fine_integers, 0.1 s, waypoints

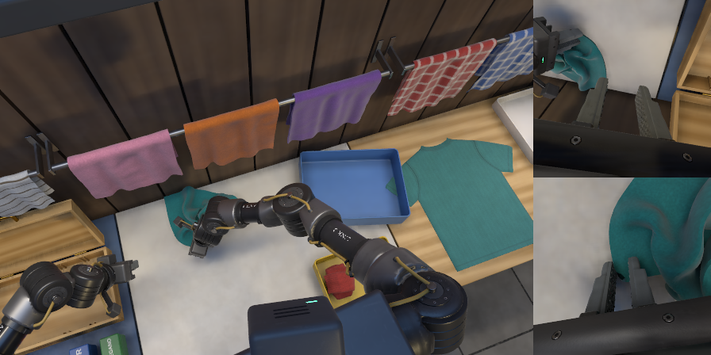R 513 90 17, 19 29 -94, 83 -56 0, 16. L 466 268 211, 32 -27 -91, 29 94 -18, 33. Camera 111 17 1284, 38 -17 -91, -39 -92 0
51269,8985,1732,-25991,-13745,-4610,1633,46594,26844,21105,3540,27345,-3297,3347

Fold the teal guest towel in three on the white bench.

51136,8927,1512,-25948,-13769,-4490,1133,46640,26849,21069,3668,27336,-3324,3347
